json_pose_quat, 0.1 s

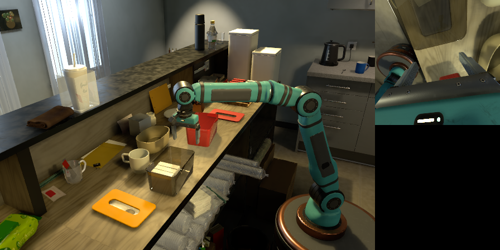R 782 223 143, -2 -6 -100, 97 -24 0, 102. Base. Camera 553 1386 774, 17 -89 -43, -98 -18 -2
{"arm": {"position": [0.782, 0.223, 0.143], "rotation": [0.019, 0.786, 0.617, -0.025], "gripper": 0.102}, "base": [0.000, 0.000, 0.000]}

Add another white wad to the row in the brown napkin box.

{"arm": {"position": [0.761, 0.154, 0.144], "rotation": [0.029, 0.788, 0.613, -0.038]}}
